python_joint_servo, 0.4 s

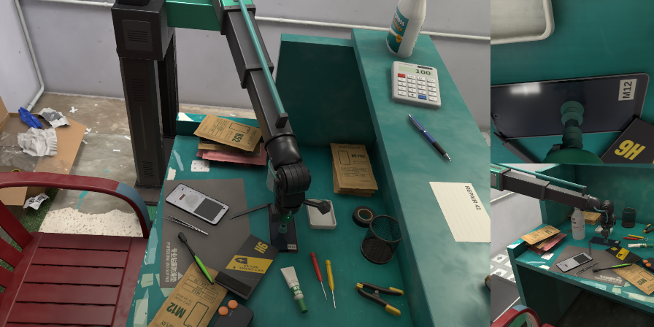R joints 71 74 194 189 0 -74 -83, 326 -783 2, 0 0 -100, 22 -98 0, 0. Torso joints 692. Camera 204 -1490 909, 1 72 -69, 100 5 7
arm.servo_j([1.231, 1.293, 0.194, 0.189, 0.000, -1.290, -1.449])
arm.gripper.move(0.000)
torso.move(0.692)

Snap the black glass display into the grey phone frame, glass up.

arm.servo_j([1.232, 1.299, 0.193, 0.188, 0.114, -1.270, -1.481])
